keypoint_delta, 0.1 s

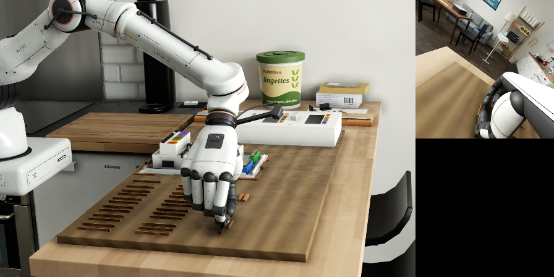R 17 518 1315, 2 100 -1, -27 0 -96, 5, tips 24 45 154, 26 81 156, 9 61 105, -14 57 93, -30 55 84. Base. Camera 544, -1 25 97, 100 4 0

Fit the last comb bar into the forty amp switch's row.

R500504501497500497499500505t500501500i500498501m500500500r500500500l500500499 B500500500
